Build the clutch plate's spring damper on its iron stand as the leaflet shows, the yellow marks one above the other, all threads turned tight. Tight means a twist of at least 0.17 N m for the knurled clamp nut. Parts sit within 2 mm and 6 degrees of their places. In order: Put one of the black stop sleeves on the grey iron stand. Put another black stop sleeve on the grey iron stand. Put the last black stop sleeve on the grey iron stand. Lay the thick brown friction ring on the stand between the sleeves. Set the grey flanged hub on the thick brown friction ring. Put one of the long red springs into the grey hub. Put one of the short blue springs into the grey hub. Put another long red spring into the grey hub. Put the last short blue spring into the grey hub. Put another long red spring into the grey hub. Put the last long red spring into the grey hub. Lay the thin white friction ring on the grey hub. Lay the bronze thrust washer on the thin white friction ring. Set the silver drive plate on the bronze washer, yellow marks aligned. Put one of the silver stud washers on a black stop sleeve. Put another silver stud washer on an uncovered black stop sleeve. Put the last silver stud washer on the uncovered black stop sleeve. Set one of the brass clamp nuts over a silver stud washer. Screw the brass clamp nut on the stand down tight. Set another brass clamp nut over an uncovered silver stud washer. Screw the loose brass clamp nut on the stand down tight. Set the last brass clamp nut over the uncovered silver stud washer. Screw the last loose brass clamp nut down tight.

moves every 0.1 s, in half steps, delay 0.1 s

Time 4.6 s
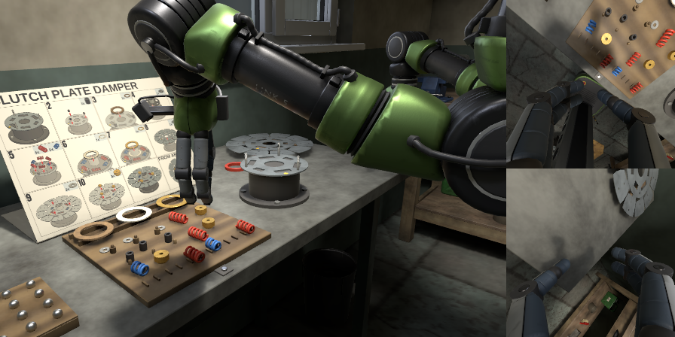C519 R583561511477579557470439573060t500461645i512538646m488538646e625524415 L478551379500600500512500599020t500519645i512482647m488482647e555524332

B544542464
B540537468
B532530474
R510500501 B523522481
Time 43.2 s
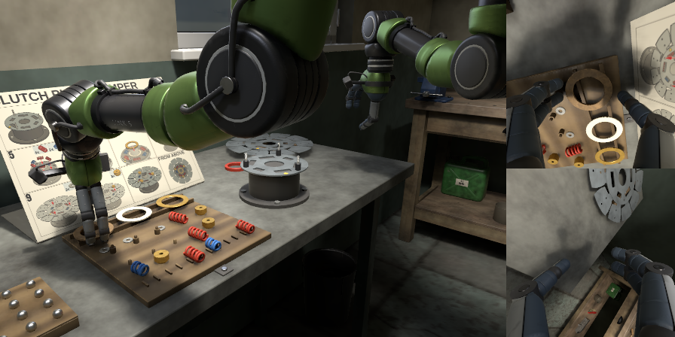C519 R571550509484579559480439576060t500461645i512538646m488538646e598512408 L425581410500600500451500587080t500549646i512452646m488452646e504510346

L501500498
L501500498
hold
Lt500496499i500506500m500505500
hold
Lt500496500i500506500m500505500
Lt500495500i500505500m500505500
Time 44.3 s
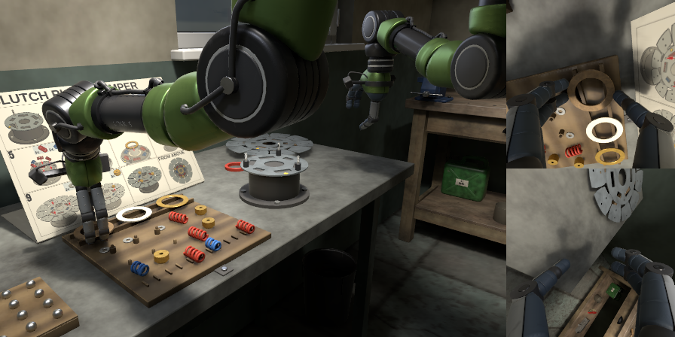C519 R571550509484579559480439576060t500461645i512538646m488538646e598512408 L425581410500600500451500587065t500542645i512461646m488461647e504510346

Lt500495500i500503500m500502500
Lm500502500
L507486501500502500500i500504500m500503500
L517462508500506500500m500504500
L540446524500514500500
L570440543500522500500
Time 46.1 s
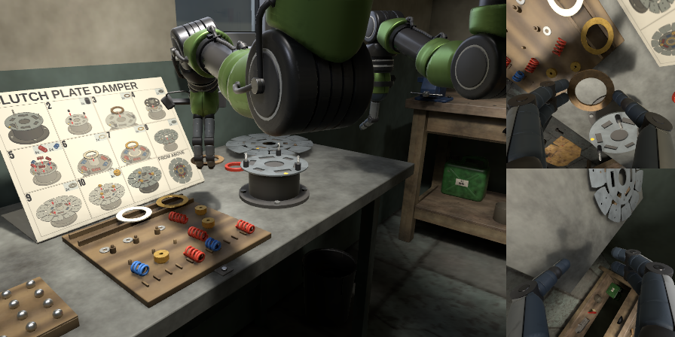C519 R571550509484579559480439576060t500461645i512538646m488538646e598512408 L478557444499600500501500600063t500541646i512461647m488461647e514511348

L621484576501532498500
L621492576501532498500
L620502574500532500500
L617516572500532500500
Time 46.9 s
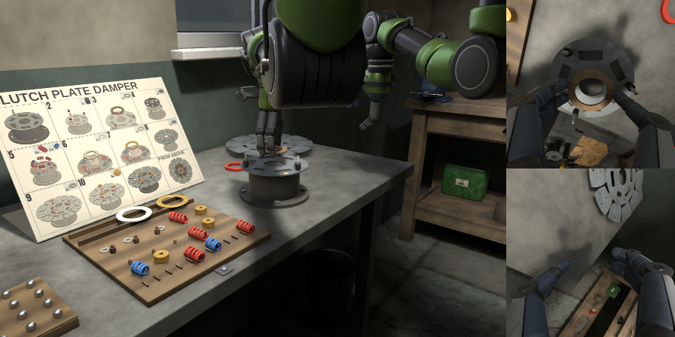C519 R571550510484579559480439576060t500461645i512538646m488538646e598512408 L511559466499600500532501595063t500541646i512461647m488461647e517507363

L501518498
hold
L500502497
hold
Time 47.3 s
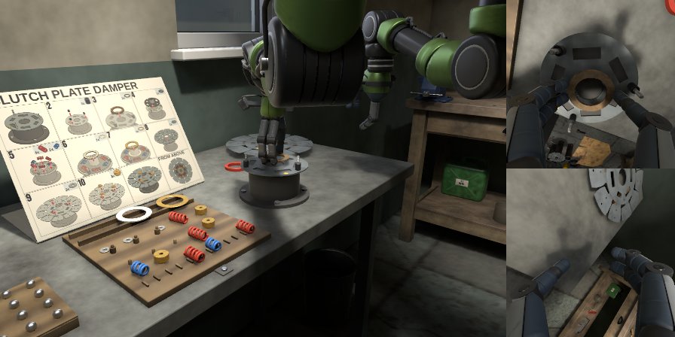C519 R571550509484579559480439576060t500461645i512538646m488538646e598512408 L512564466500600500535500594063t500541646i512461647m488461647e518507364

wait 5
L498498496
hold
hold
L501502493
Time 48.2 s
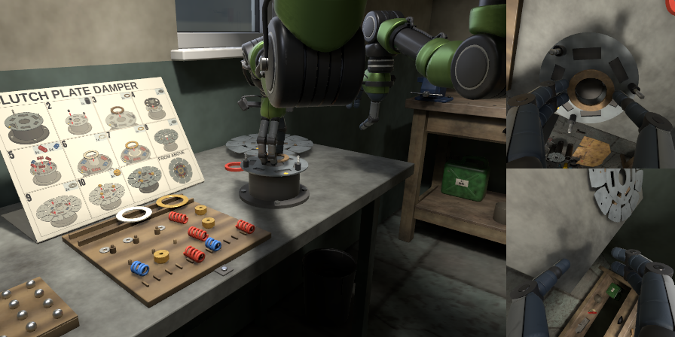C519 R571550509484579559480439576060t500461645i512538646m488538646e598512408 L512564466500600500535500594063t500541646i512461647m488461647e518507364

L500504490
L500508490
L499508494
hold
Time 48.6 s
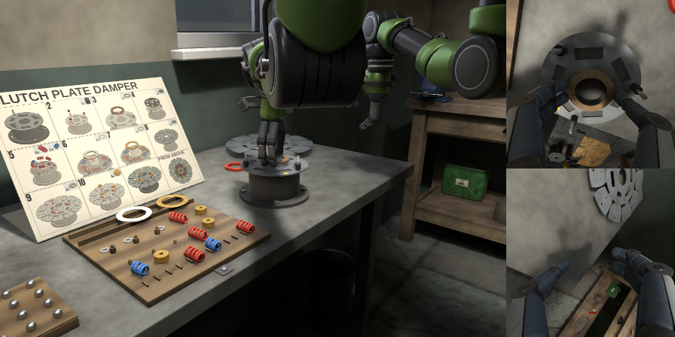C519 R571550509484579559480439576060t500461645i512538646m488538646e598512408 L512565465500600500535500594063t500541646i512461647m488461647e518507363

L500504497
L500500497
hold
hold
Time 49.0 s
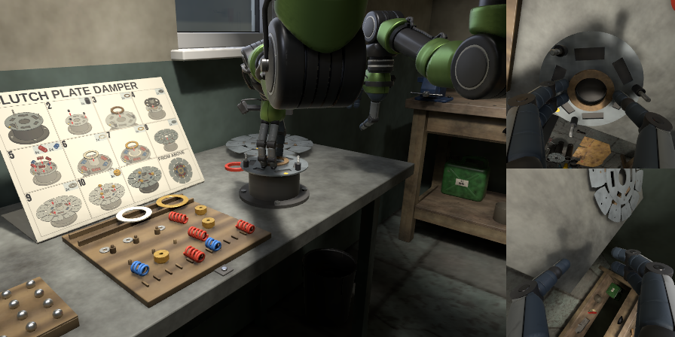C519 R571550509484579559480439576060t500461645i512538646m488538646e598512408 L512566465500600500535500594063t500541646i512461647m488461647e518507363

Lt500496500i500503500m500503500
Lt500499500i500501500m500501500
Lt500501500i500499500m500499500
Lt500502500i500498500m500498500
Lt500503500i500496500m500496500
Lt500504500i500495500m500495500
Lt500504500i500495500m500495500
hold
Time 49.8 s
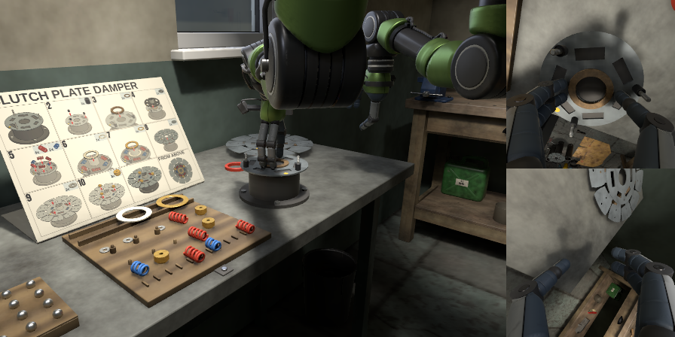C519 R571550509484579559480439576060t500461645i512538646m488538646e598512408 L512566465500600500535500594070t500545646i512457647m488457647e518507363

hold
hold
L500494497
L500472497
L500446497
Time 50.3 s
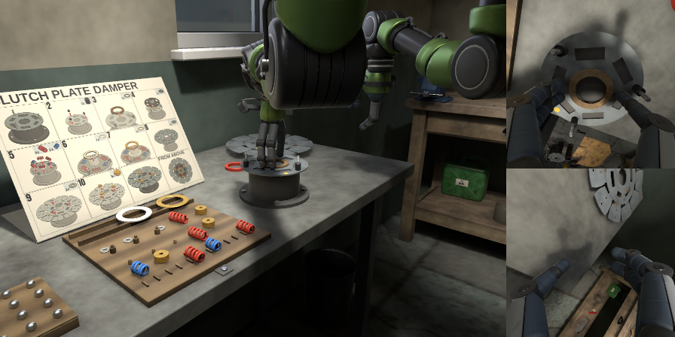C519 R571550509484579559480439576060t500461645i512538646m488538646e598512408 L512566465500600500535500594076t500547646i512454647m488454647e518507363

L500430497
L501428498
L501448498
hold
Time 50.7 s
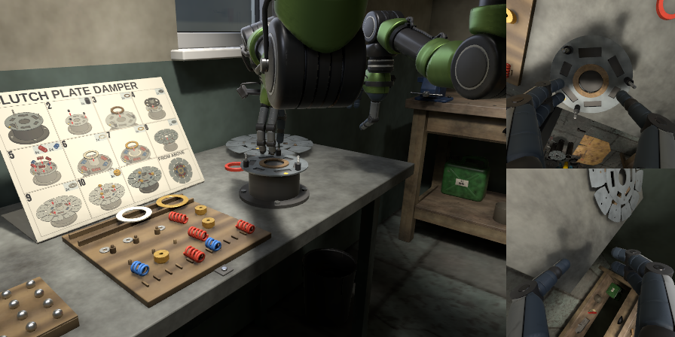C519 R571550509484579559480439576060t500461645i512538646m488538646e598512408 L512556465500600500535500594076t500547646i512454647m488454647e518507363

hold
L500496497
hold
hold
L488482486500496500500t500495500i500505500m500505500
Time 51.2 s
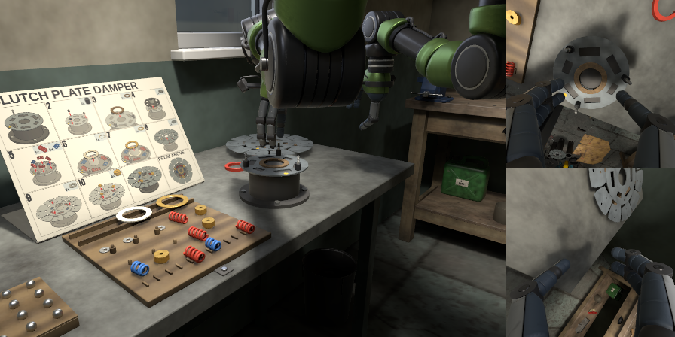C519 R571550509484579559480439576060t500461645i512538646m488538646e598512408 L512553465500600500535500594076t500547646i512454647m488454647e518507364

L472466470500490500500
L447466445500480500500t500495500i500505500
L424478422500472500500t500495500i500505500m500505500
L408492404500468500500i500503500m500503500
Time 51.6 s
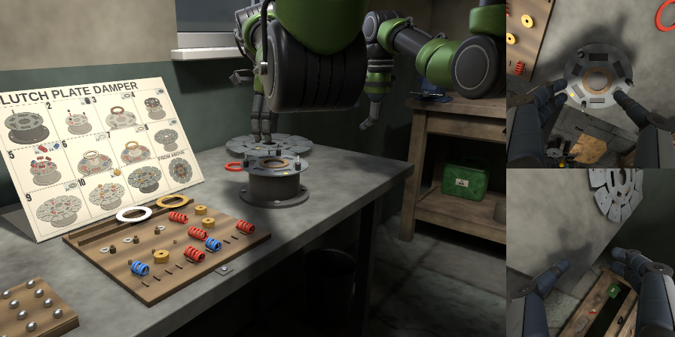C519 R571550510484579559480439576060t500461645i512538646m488538646e598512408 L507549461500600500529500596066t500542646i512459647m488459647e517508361

L401500399500464500500m500503500
L398502397500464500500t500497500i500503500m500502500
L399504399500464500500t500499500i500501500m500501500
L399504399499464502500t500501500
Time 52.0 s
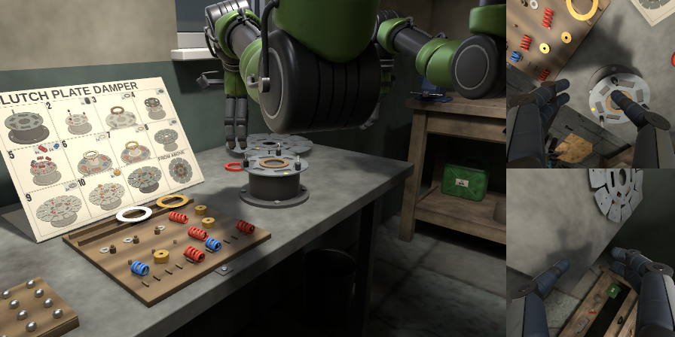C519 R571550509484579559480439576060t500461645i512538646m488538646e598512408 L491549445501600500510500600059t500538646i512462647m488462647e517511349

L399504399499464502500t500501500
L400504398499464502500
L400504398499464502500
L400504398499464502500
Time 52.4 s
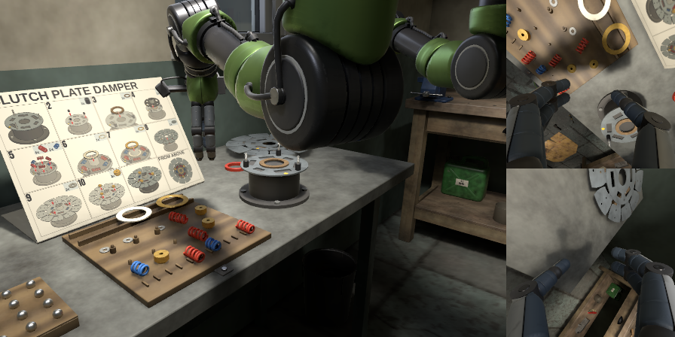C519 R571550509484579559480439576060t500461645i512538646m488538646e598512408 L475550430501600500490500600060t500539646i512462647m488462647e518512339

L399502399499464502500
L400504398499464502500
L399502399499464502500
L399504399499462502500
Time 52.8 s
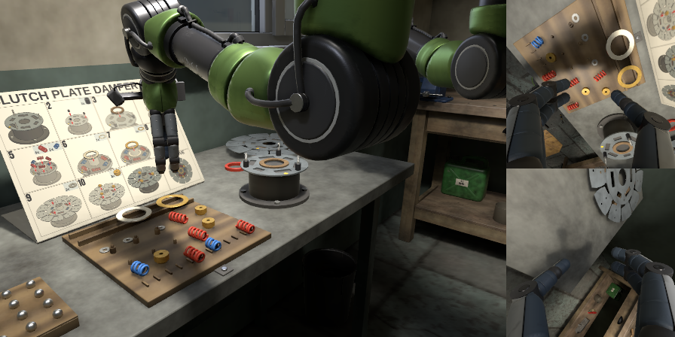C519 R571550509484579559480439576060t500461645i512538646m488538646e598512408 L461550416501600500473500596060t500539646i512462647m488462647e520512334

L399504399499462502500
L400504398499464502500
L400504398499464502500
L399504399499464502500
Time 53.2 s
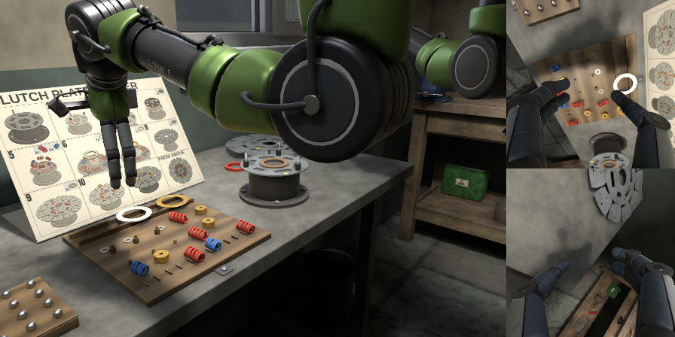C519 R571550509484579559480439576060t500461645i512538646m488538646e598512408 L442551398500600500452500588060t500539646i512462647m488462647e521512334

L402502402499464502500
L416502416499470502500
L435502433499476502500
L459500458
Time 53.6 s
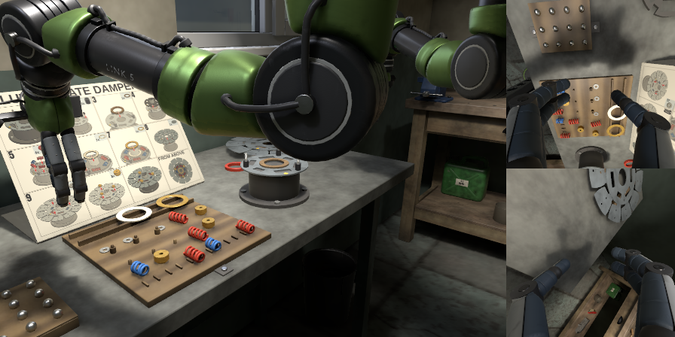C519 R571550509484579559480439576060t500461645i512538646m488538646e598512408 L427552383500600500436500577060t500539646i512462647m488462647e517512335

L479500475500492500500
hold
L498498496
hold
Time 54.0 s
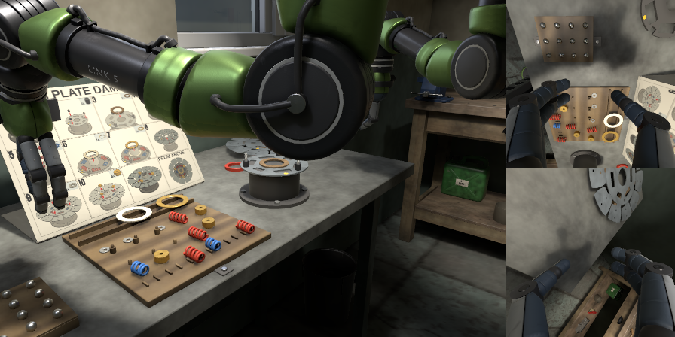C519 R571550509484579559480439576060t500461645i512538646m488538646e598512408 L423552379500600500433500574060t500539646i512462647m488462647e514512336

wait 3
L503500500
hold
hold
B500504500
B501516500
B502532500
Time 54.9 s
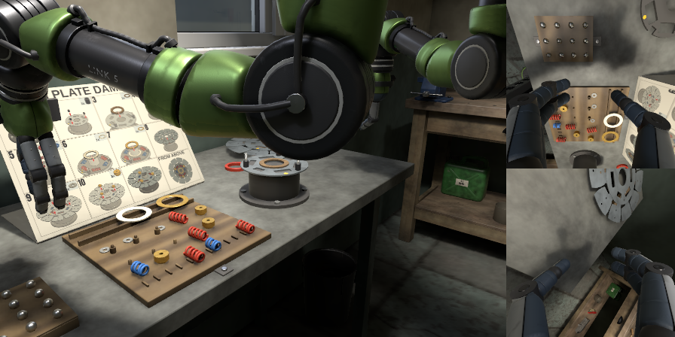C519 R571550509484579559480439576060t500461645i512538646m488538646e597512408 L423552379500600500433500574060t500539646i512462647m488462647e514512336

L495502493 B502544500
B502549500
B502545500
B502533500
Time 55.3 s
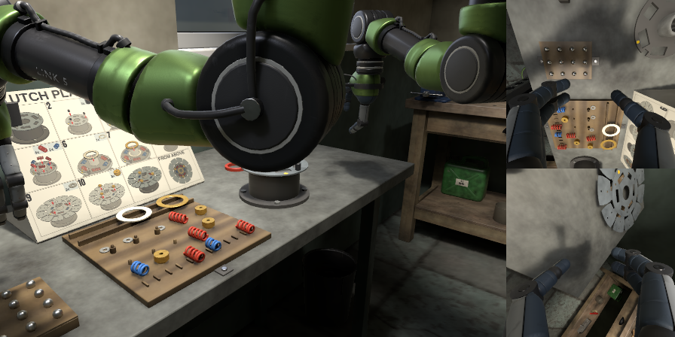C519 R560550498484579559480439576060t500461645i512538646m488538646e587512396 L412552368500600500433500574060t500539646i512462647m488462647e503512325

L509494507499500502500 B501515500
hold
hold
hold
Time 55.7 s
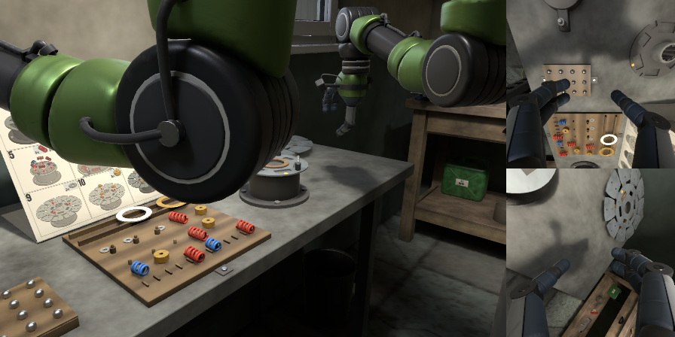C519 R552549491484579560480439576060t500461645i512538646m488538646e580512391 L404553361501600500433500574060t500539646i512462647m488462647e497512318

hold
hold
L493504489
hold
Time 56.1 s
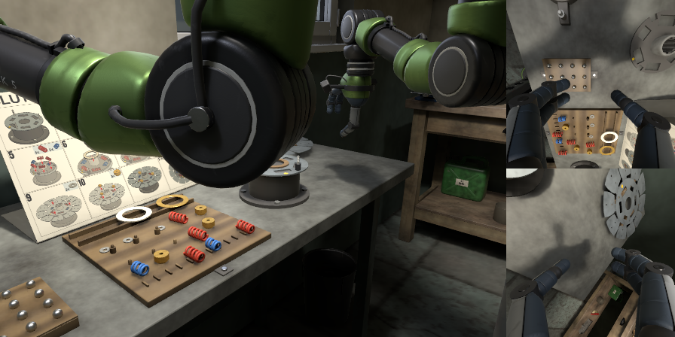C519 R554550493484579559480439576060t500461645i512538646m488538646e581512391 L406552363500600500433500574060t500539646i512462647m488462647e497512319

hold
hold
hold
hold
